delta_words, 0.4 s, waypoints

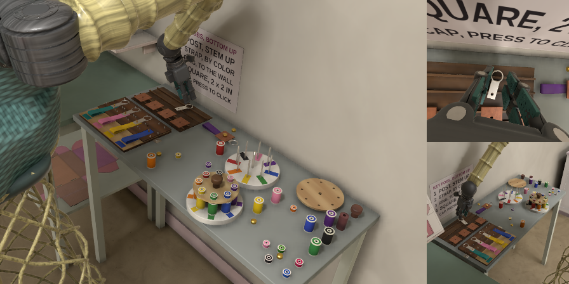R -40 838 1513, 30 94 16, 50 -1 -86, 30. Base. Camera 905, 4 57 82, 100 -7 0

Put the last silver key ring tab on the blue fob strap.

R down 32 away 1 B500500500
